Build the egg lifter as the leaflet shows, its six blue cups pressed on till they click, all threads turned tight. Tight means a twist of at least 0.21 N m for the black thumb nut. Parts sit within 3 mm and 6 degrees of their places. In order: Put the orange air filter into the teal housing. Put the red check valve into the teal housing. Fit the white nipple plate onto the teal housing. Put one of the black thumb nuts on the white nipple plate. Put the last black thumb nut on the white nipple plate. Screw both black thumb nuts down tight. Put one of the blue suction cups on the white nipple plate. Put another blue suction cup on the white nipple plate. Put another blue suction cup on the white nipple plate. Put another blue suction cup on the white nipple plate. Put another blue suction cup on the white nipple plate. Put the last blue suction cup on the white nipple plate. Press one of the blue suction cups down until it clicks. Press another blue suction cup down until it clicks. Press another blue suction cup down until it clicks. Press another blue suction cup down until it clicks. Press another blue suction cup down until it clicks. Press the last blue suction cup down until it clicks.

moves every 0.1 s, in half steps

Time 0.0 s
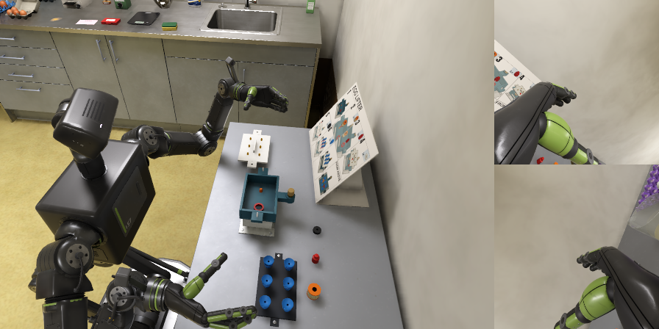C544 R497651324587483546548509413096t515488623i521606624m504606625r487607622l472604602e411711281 L517640462509487401401513489096t515512623i521394624m504394625r487393622l472396602e459721508

R497498499 L497498499
R497494499 L497494499
R498484501e500486500 L498484501e500486500
R500470500e498470501 L500470500e499470498
R500456500e500458500 L497456499e500458500
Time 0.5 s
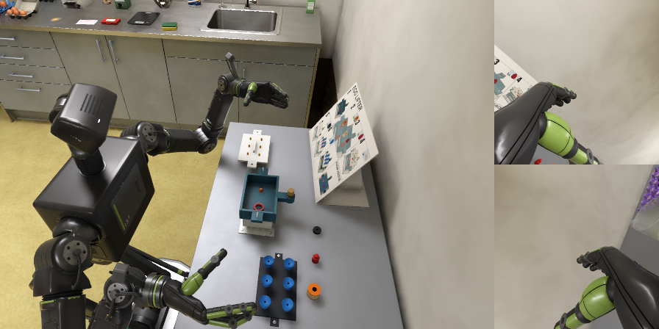C544 R497648324587483546548509413096t515488623i521606624m504606625r487607622l472604602e411707281 L517636462509487401401513489096t515512623i521394624m504394625r487393622l472396602e459717508

R499448498e506452499 L497448499e504450503
R497450499e506454499 L497448499e504452503
R497456499e502458499 L500456500e501458502
R498460501e500462500 L498460501e500462500
R498460501e500462500 L497460499e500462500
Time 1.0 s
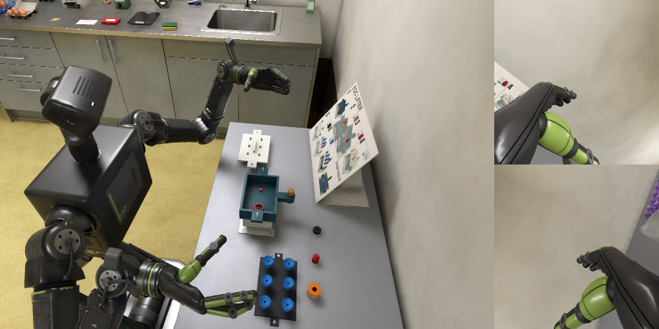C544 R497634324587483546548510413096t515488623i521606624m504606625r487607622l472604602e412695281 L517623462509487401401513489096t515512623i521394624m504394625r487393622l472396602e459705509

R497460499e500462500 L497460499e500462500
R497460499e498464501 L497462499e500464500
R496458500e500462500 L497458502e500462500
R496460500e498462501 L497460502e500462500
R497464499e497464502 L497462499e497464499
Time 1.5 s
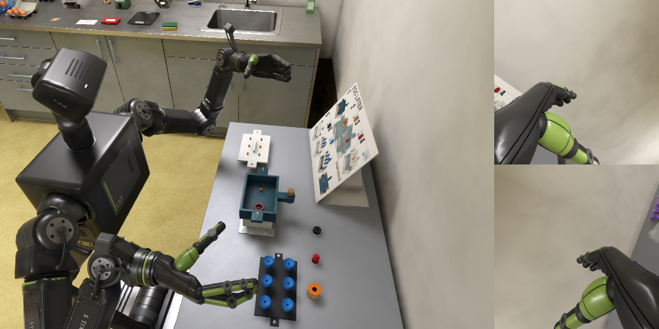C544 R497623324587483546548509413096t515488623i521606624m504606625r487607622l472604602e412684281 L517612462509487401401513489096t515512623i521394624m504394625r487393622l472396602e459694509

R498472501e490470503 L497472499e494472494
R498484501e492482502 L497484499e495484496
hold
hold
R496496500
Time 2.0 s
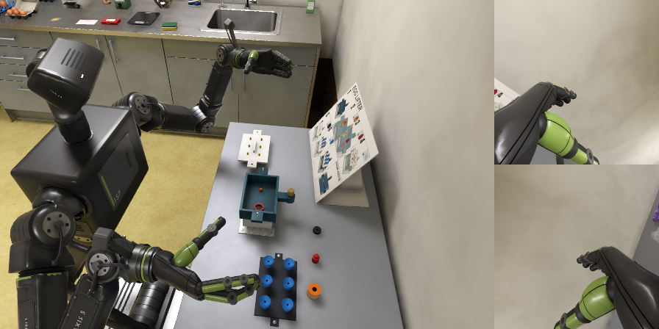C544 R497621324587483546548509413096t515488623i521606624m504606625r487607622l472604602e411680281 L517610462509487401401513489096t515512623i521394624m504394625r487393622l472396602e458690508

hold
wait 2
Ri501500500r500487501l500497502
Ri502500500m501500500r500460494l502476507
Ri502500500m502500500r502440468l506444494
Rm502500500r503451451l507440465
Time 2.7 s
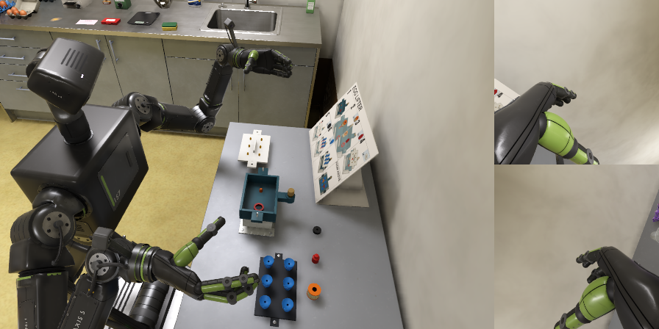C544 R497621324587483546548509413096t515488623i523605624m505606625r487563613l474574609e411680281 L517609462509487401401513489096t515512623i521394624m504394625r487393622l472396602e459690508

Rr503477455l504464454
Rl501493468
Rr500500492l500501486
Rr500500497
Rl501500497 Lt500502500i500497499m500499500
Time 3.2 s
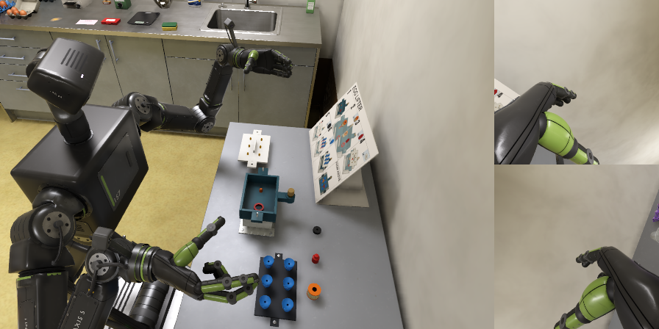C544 R497621324587483546548509413096t515488623i523606624m506606625r490540567l478539561e411680281 L517609462509487401401513489096t515512623i521394624m504394625r487393622l472396602e459690508

Lt500509496i500490495m500494497r500497499l500499499
Lt500516491i500483489m500487492r500492495l499494496
Lt503519487i500480485m500480486r500482488l498487490
Lt500515488m500486489r500481486l498484486
Lt500509492i500492492m500491493l498485486
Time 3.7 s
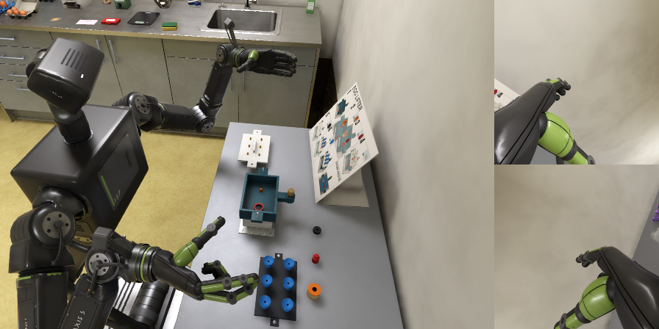C544 R497621324587483546548509413096t515488623i523606624m506606625r490540566l479539560e411680281 L517609462509487401401513489096t517533610i521373610m504375613r487376611l471385594e459690508

Lt497504496i500497497m500495495r500493494l499491490
Lt499501498m500496497r500497497
Rt500502501i500497501m500498500 Lt500498501i500502502m500502502r500503502l501501501
R504510503494496501500t500512501i500485501m500488500 L497506502506502494500t501496504i500505504m500505504r500505504l501503503
R516528507484490504500t500511501 L497518504516506488500i500505504m500505504
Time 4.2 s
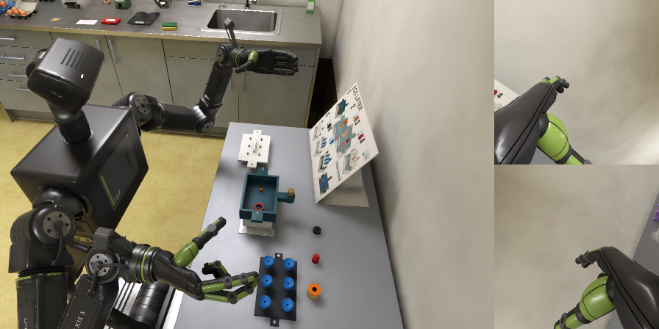C544 R498622324586484548549508413094t515492624i523600626m506602625r490540566l479539560e410680281 L517610462509489401402515490096t515534608i521373609m504373611r487373607l471381590e458690508

R525540511476484506500t500513501i501489500m500488500 L498528505525508484500t500496504i500505504m500504503r500504503
R528546514471482509500t500512500i501490500m500488500 L498530505528510480500t500497503
R528548514471482509500t500512500i500489500m500488500 L498532505529510479500t500497502i500501501
R528548514470482508500t500511500i500491500m500488500e479476487 L497532504529510479500t500501499r500500501
R531548515470482508500i500497500m500496500r500501499 L497534504529510479500t500498501i500501501
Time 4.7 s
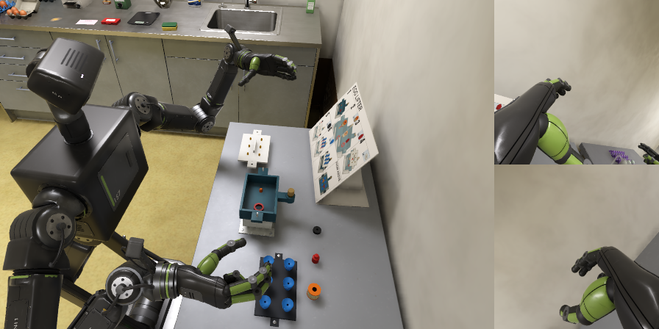C544 R506636329578505563563491423055t515511625i524580626m506582625r490540566l479539560e403677278 L517620463500514401406533505096t515530612i521377613m504377614r487377610l472383593e459690509

R531546515471482509500t500499500i500499500m500499500 L497534504529510479500t500489506i500506503m500503501
R529546516471482509500t500505499i500496499m500496499 L497532504529510479500t500499501i500499500m500499500
R529548516471482509500t501522496i499487498m500487497r500500498l500500498 L497532504529510479500t500504498i500498499m500499500
R529548516471482509500t500502500i500499500m500499500r500500501l499500500 L497532504529510479500t500505497
R529546516470482508500i500504501m500503501l500500501 L497532504529510479500
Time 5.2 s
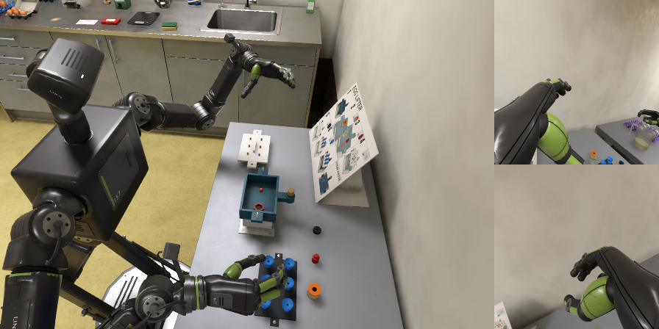C544 R515650334564530570577477440031t516526623i523571625m506573624r490540565l479539559e405672277 L517631464496542409415547525096t516529613i521378613m504377615r487376611l472383593e459688510

R530546517470482508500l500500501 L497534502529510479500
R532548516471482509500 L495534503529510479500
R530548517471482509500 L495532503529510479500
R531548519468480509500t500499500 L497532502529510479500
R531548519468480509500 L496534500529510479500
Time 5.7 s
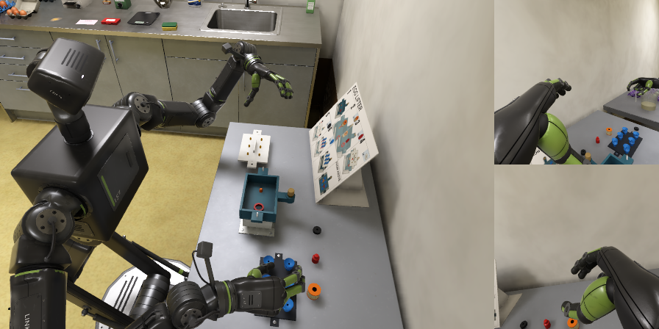C544 R523665338548555568588470463047t515516625i524578626m506578625r490541566l479539560e415670278 L516642466499566425429553547096t515529613i521377613m504377615r487376611l472383592e459686511

R531548519470482508500 L494534501529508479500
R531548519470482508500 L494534501529508479500
R530548520471482509500 L494534501529510479500
R530548520471482509500 L496536500530510481500
R531548519470482508500 L496534500528510480500
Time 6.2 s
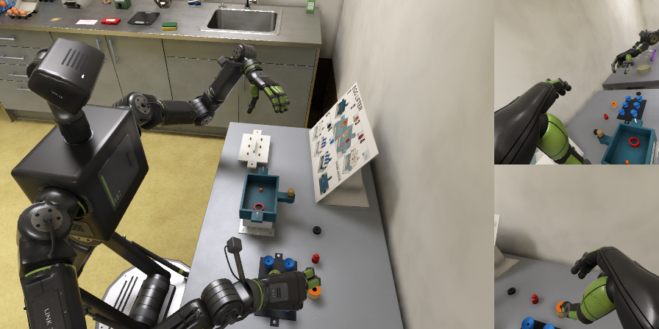C544 R532680344531577556595471488047t515515625i524578626m506578625r490541566l479539560e429670283 L516653467508584446444549567096t515529613i521377613m504377615r487376611l472383592e457685513

R531548519470482508500e551492526 L494534501528510480500
R530548520470482508500 L494536501529510479500
R529548518470482508500 L494536501529510479500
R530550520470484508500 L493534499529510479500
R531550519470484508500 L493536499529510479500
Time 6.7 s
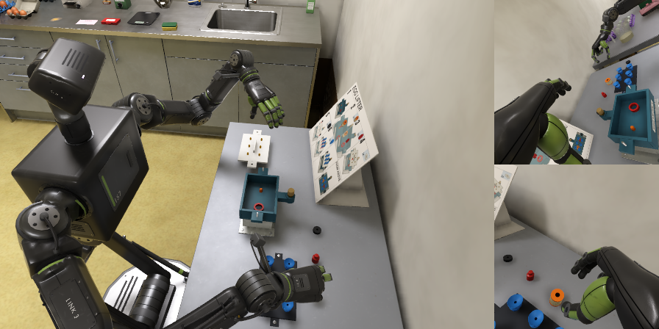C544 R541695349516592536597479512047t515515625i524578626m506578625r490541566l479539560e443669292 L516664468522593470460537584096t515529613i521377613m504377615r487376611l472383592e454687515

R531550519470482508500 L494536501529510479500
R530550520470482508500 L494536501528510480500
R528550521470482508500 L493538499528510480500e486514499
R527546519473484508500 L493538499529510479500
R522540515476486506500 L492536498529510479500
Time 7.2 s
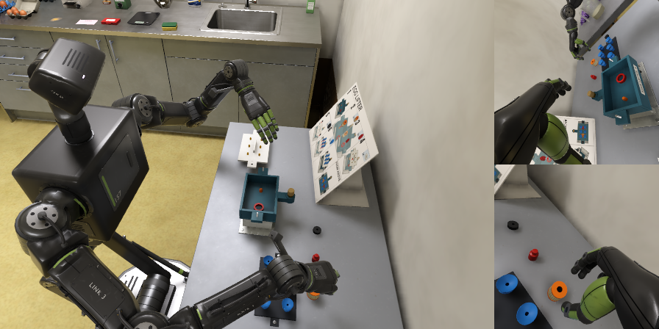C544 R549710353503599511594493533047t515515625i524578626m506578625r490541566l479539560e457668306 L515675469539592493475518595096t515529613i521377613m504377615r487376611l472383592e449690516

R515530510481488504500 L494534497526510481500
R508522507488492502500 L495532498523508485500
R504510503494496501500 L495524498518506488500
L495514498513504490500
L496506497506502494500
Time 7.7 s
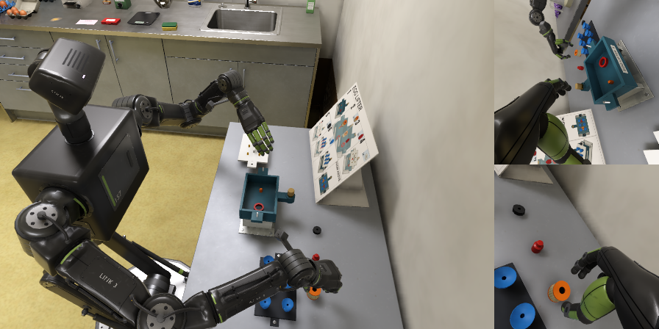C544 R552716355500600500592500539047t515515625i524578626m506578625r490541566l479539560e461668313 L515683470552585508483501598096t515529613i521377613m504377615r487376611l472382592e444692517

hold
L497498499500500500500
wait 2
R497498499
L496496497
R496496497 L495496496
hold
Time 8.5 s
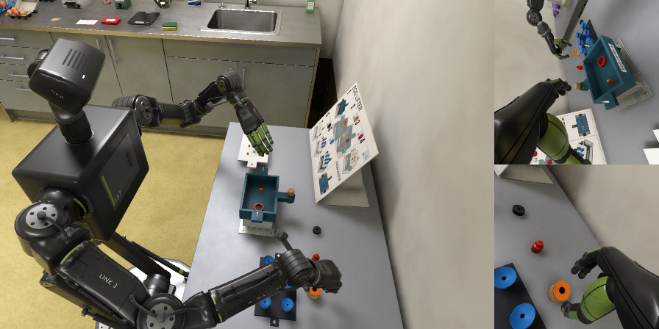C544 R552716355500600500592500539047t515515625i524578626m506578625r490541566l479539560e461668313 L515683470552585509483500599096t515529613i521377613m504377615r487376611l472382591e443693517

L496496497
hold
R497498499
R496504500
R496520505498502501500
R497534504
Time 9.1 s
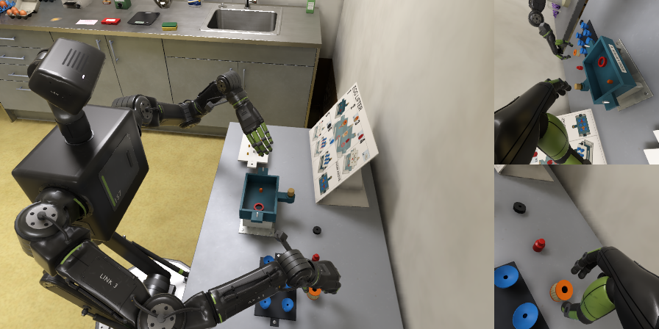C544 R552719356500600500592500538047t515515625i524578626m506578625r490541566l479539560e461668313 L515683470552585509483500599096t515529613i521377613m504377615r487376611l471382591e443692517

R497536504
R497532499t500505500i500494500m500495500
R497526499
R497520499t500505500i500494500m500495500
R496514497t500505500i500494500m500495500
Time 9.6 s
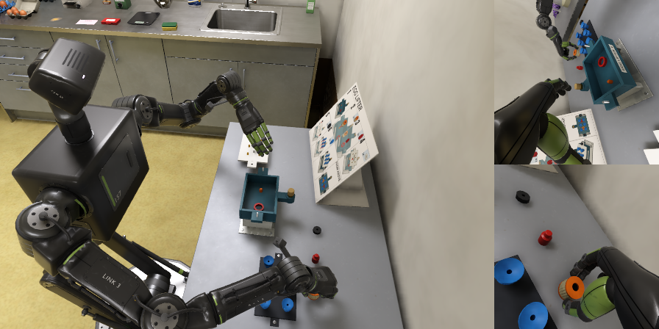C544 R552727356500600500592501538036t515520625i524571626m506573625r490541566l479539560e461672315 L515683470552585509483500599096t515529613i521377613m504377615r487376611l471382591e443692517

R498508497t500504500i500494500m500495500 L497498499
Rt500504500i500494500m500495500
R497498499t500500499i500498500m500495500
Rm500495500
Rt500502500i500497499m500499500
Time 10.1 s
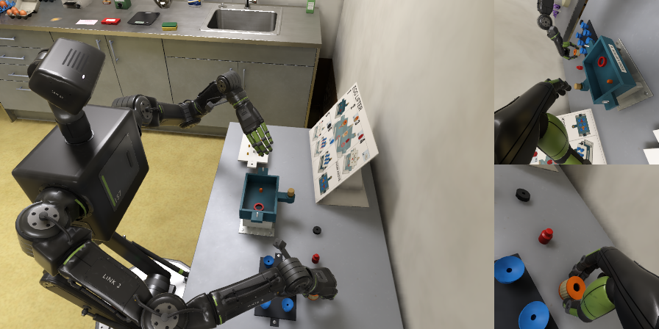C544 R552728356500600500592500538030t515521624i524567626m506566626r490541566l479539560e460673315 L515683470552585509483500599096t515529613i521377613m504377615r487376611l471382591e443693517

Rt501511498i499493498m500498498r500500498l500500499
Rt501519496i499491497m500495497r500500497l501500497
R496490500500502500500i499491498m500494498
R490466506500506500500m500494498r500500497l501501497e500480488
R480442513500510500500r500500497
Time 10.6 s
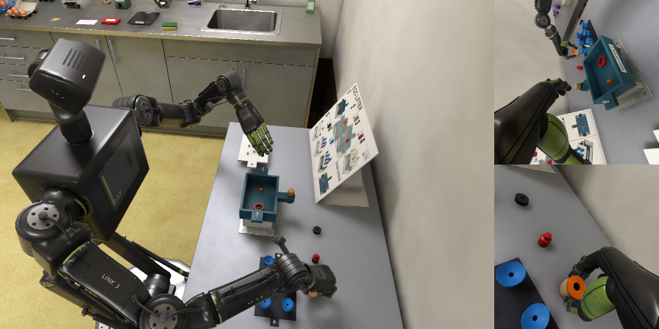C544 R551723357500600499594500535027t514524624i524566626m506566625r490540562l479540556e460671314 L515683470552585509483500599096t515529613i521377613m504377615r487376611l471382591e443693517

R463432528500518500500t502517496i498490497m500493497l500500498
R446434539500522500500t503519495i498488496m500492497r500500497l500500498
R440436545500524500500t503522494m500491497l500500498
R439440546500524500500r499500497l500501498
R440442548500524500500r499501497l500501498
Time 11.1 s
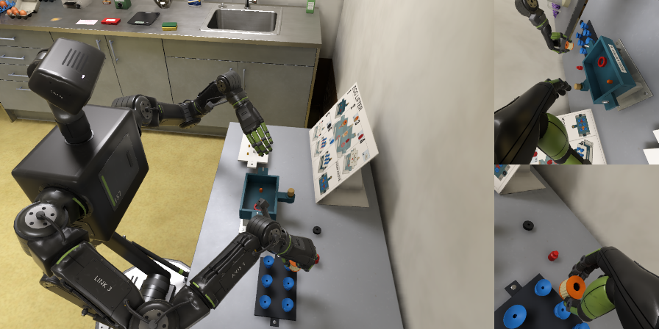C544 R536706368501600499599500515027t515524624i524565625m507565625r490540558l479541553e459665308 L515683470552585509483500599096t515529613i521377613m504377615r487376611l471382591e443693517

R438444549501524502500l500501498
R438442549501524502500
R441444547501522502500e520474523
R447450541500520500500r500502499l500501499e521472525
R457460533500516500500
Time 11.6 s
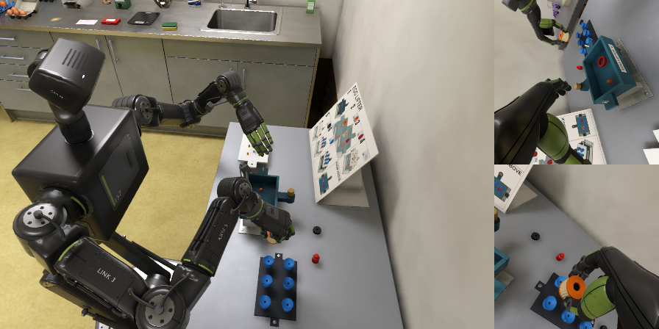C544 R521692381501600500600499494026t515524624i524565625m507565625r490542556l478542551e463660312 L515683470552585509483500599096t515529613i521377613m504377615r487376611l471382591e443693517

R469470522501512502500
R480480513501508502500
R489490504
R496496500
hold
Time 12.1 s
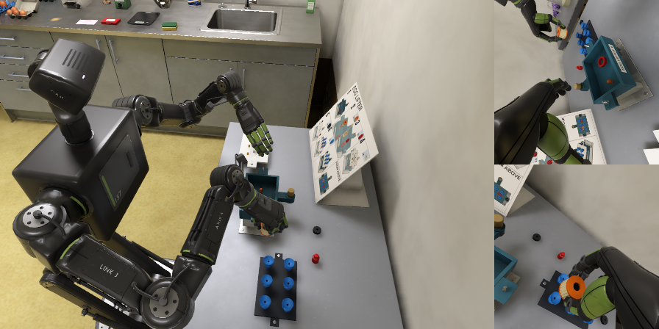C544 R518688383500600500599500489026t515524624i524565625m507565625r490543556l478542551e465658315 L515683470552585509483500599096t515529613i521377613m504377615r487376611l471382591e444693517

hold
B500501502
B499504512
B498510529
Rt504522494 B497517546
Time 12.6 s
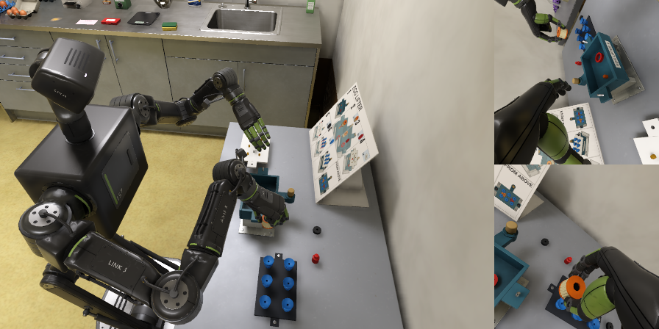C544 R519689393500600501600500495026t515524624i524565625m507565625r490543556l478542551e468658321 L511683479552585512477500597096t515529613i521377613m504377614r487376611l471382591e439693521

B496521557
B495523563
B494523563
B495521558
B496517547
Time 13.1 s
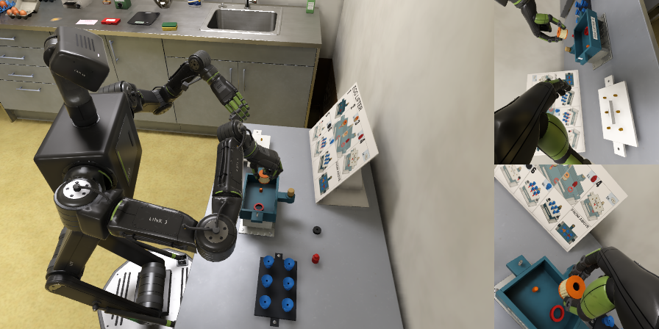C544 R517688436500600500598500518026t516524624i524566625m507565625r490543556l478542551e485658352 L489683518548585523455501589096t515529613i521377613m504377615r487376611l471382591e410693541

B497512533
B499505515
hold
hold
hold
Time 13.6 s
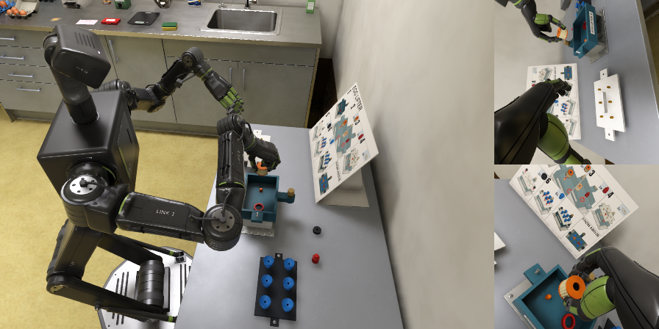C544 R516689441500600501598500522026t516524624i524566625m507565625r490543556l478542551e488658360 L485683522546585525452500588096t515529613i521377613m504377615r487376611l471382591e403692544

hold
hold
hold
hold
hold
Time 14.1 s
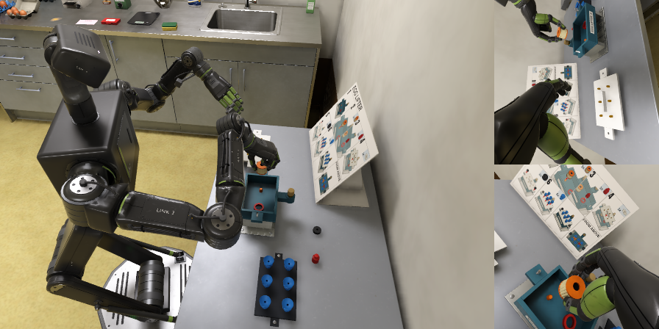C544 R516688442500600500598500522026t516524624i524566625m507565625r490543556l478542551e488658361 L485683523547585525452501588096t515529613i521377613m504377615r487376611l471382591e402693544

hold
R498522497 L509508492495490503500
R498546497 L520520487490480506500
R498556497 L529528482487474510500
R498552497 L534530479485472511500
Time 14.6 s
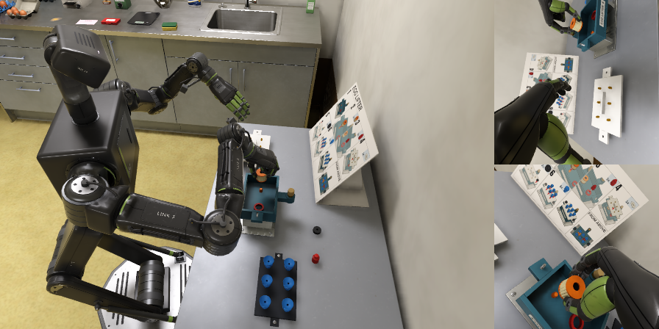C544 R516698442500600500598500522026t516524624i524566625m507565625r490543556l478542551e487662360 L490688520537589525438504579096t515529613i521377613m504377615r487376611l471382591e405694543

R498540497 L536530478485470511500
R498524497 L536530478485470511500
R498512497 L535530480484470509500
L535530480484470509500
L534532479485470511500
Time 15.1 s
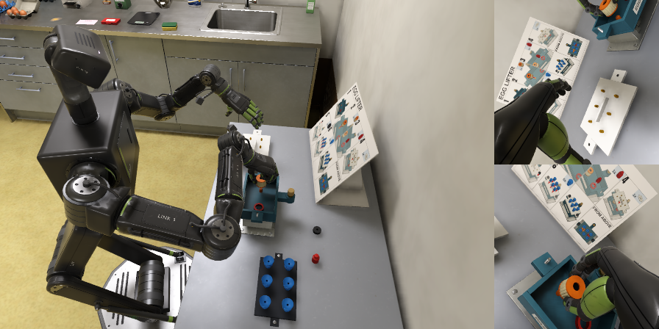C544 R516704442500600500598500522026t516524624i524566625m507565625r490543556l478542551e486666359 L500698515521596519418507557096t515529613i521377613m504377615r487376611l471382591e414698537

L532532480485470511500
L533532481484470509500
Rt501522494m499492497 L533532481484470509500
L531534482485470511500
L528536484485470511500
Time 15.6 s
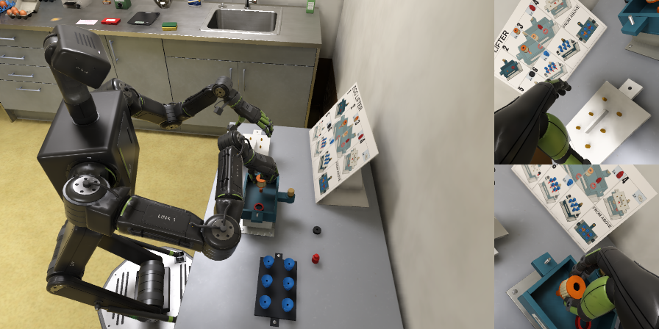C544 R516704442500600500598500522026t515524624i524566625m506565625r490543556l478542551e486666359 L509708510506599508404504529096t515529613i521377613m504377615r487376611l471382591e422703529

L523534487487474510500
L517532490490478506500
L510522494493484504500
L504514495495490503500
L501506497498494501500
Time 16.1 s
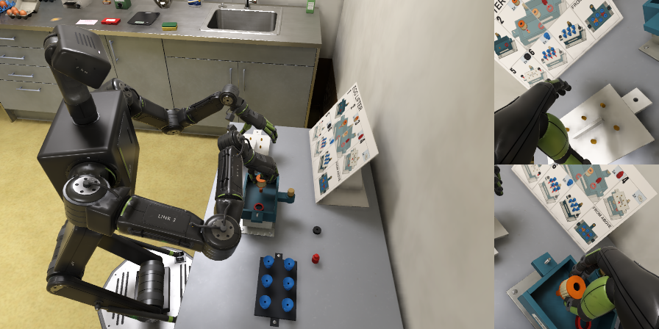C544 R516704442500600500598500522026t515524624i524566625m506565625r490543556l478542551e486666359 L512716508500600500401500513096t515529613i521377613m504377615r487376611l471382591e425706523

hold
hold
hold
R499510498
R499520498
R497524499
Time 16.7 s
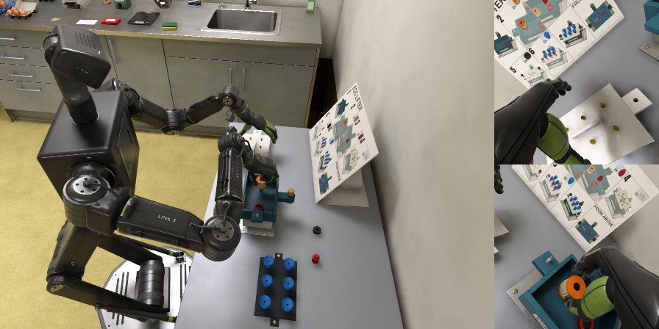C544 R516705442500600500598500522026t515524624i524566625m506565625r490543556l478542551e486668359 L512716508500600500401500513096t515529613i521377613m504377615r487376611l471382591e425706523

R499522498
R499518498
R498514497e500500500
R498512497
R499510498
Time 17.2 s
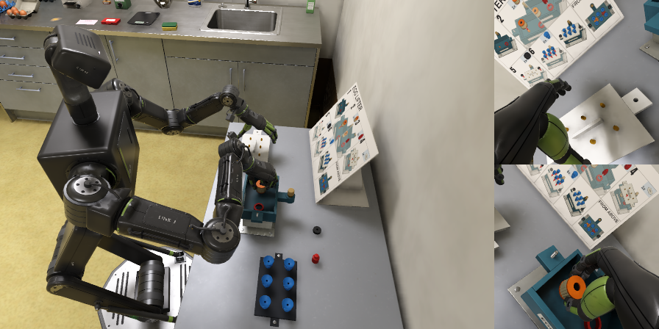C544 R516711442500600501598500522026t515524624i524566625m506565625r490543556l478542551e485669359 L512716508500600500401500513096t515529613i521377613m504377615r487376611l471382591e425706523

R498512497
R498514497
hold
hold
hold
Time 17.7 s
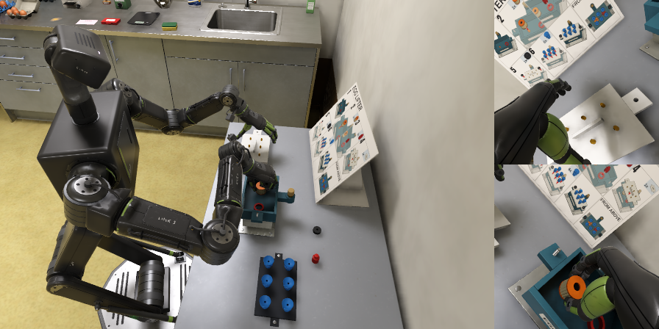C544 R516713442500600501598500522026t515524624i524566625m506565625r490543556l478542551e485670359 L512716508500600500401500513096t515529613i521377613m504377615r487376611l471382591e425706523

R494510497
R492516498
R494512497t504521494i498487496
R494512497
hold
R494512497
hold
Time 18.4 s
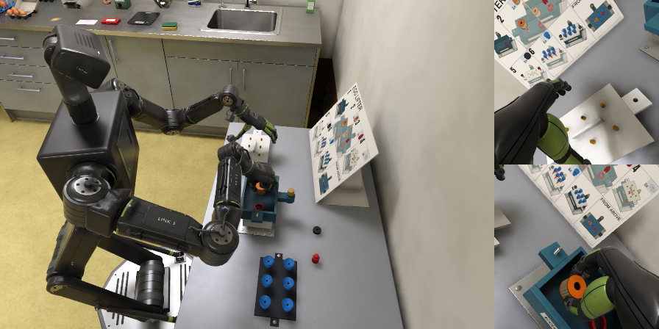C544 R516714442501600501598499522026t515525624i524566625m506566625r490543556l478542551e485671358 L512716508500600501401500513096t515529613i521377613m504377615r487376611l471382591e425706523

R496506497
R496502497t502516496i498490497m500494498
R496498497498500501500t501505499i499497499m500498499
R499496498t500499500i500501500m500501500
Rt500497500i500503500m500503500
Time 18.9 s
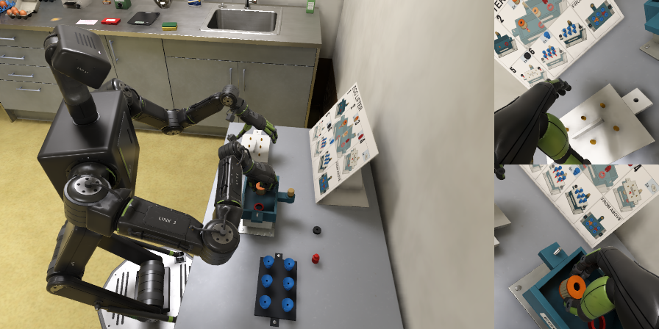C544 R516714442500600500598500522030t515522624i524567625m506567625r490543556l478542551e485671359 L512716508500600500401500513096t515529613i521377613m504377615r487376611l471382591e425706523

Rt500496500i500505500m500505500
Rt500494500i500509500m500509500r500498504l500498503
R499490498t500496500i500506500m500510500r500499504l501497505
R501464497t500499500m501510501r500498507l500499503
R505434493t500502500i500499500m501504501r500499507l501499506
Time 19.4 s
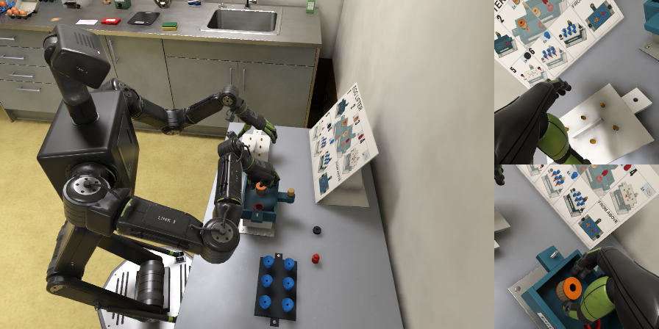C544 R516709442500600500598500522044t515518624i524576625m506578625r490541562l478540555e485669359 L512716508500600500401500513096t515529613i521377613m504377615r487376611l471382591e425706523

R518420471500502500500t501508500i499496500m500495500r500499505l501499504
R531424448t501515498i499492499m500489498r500500499l501500501e503454464
R545444429500502500500t500501500i500498500m500497500r500500501l500500501
R554466417500502500500 L498496497500500500500
R558488410500504500500
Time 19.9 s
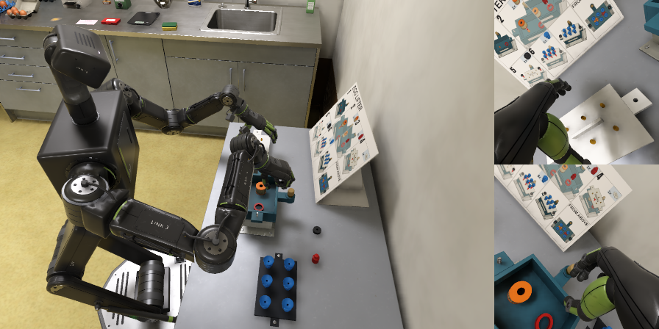C544 R528694425500600500598500520034t515523624i524572625m507572625r490540566l479539559e485660348 L512716508500600500401500513096t515529613i521377613m504377615r487376611l471382591e425706523

R559498410500504500500
R559510412 L497498499
R557518413500502500500e478500453
R555524414500504500500e479500459
R556528416
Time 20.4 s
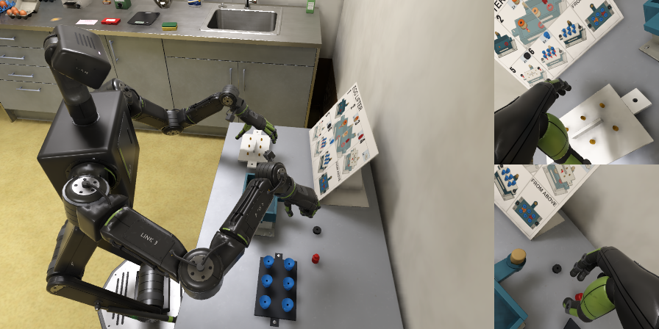C544 R544699401499600500599501517036t515521624i524572625m507573625r490540566l479539559e478660333 L512716508500600500401500513096t515529613i521377613m504377615r487376611l471382591e425706523

R554540420500504500500
R549548424
R542552435499504498500
R532550447
R518542467
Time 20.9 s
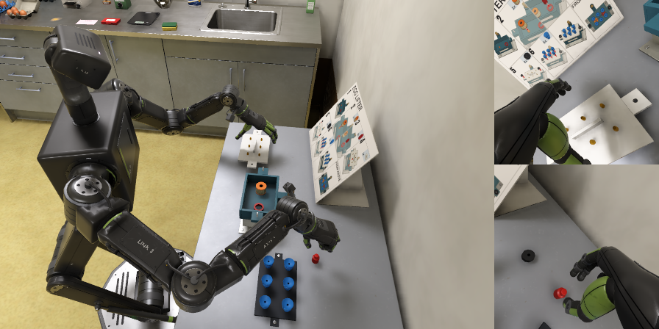C544 R556713383499600499599501514036t515521624i524572625m507573625r490540566l479539559e475665329 L512716508500600500401500513096t515529613i521377613m504377615r487376611l471382591e425706523

R509530483
R502514495
hold
R498498501
hold
R498500501
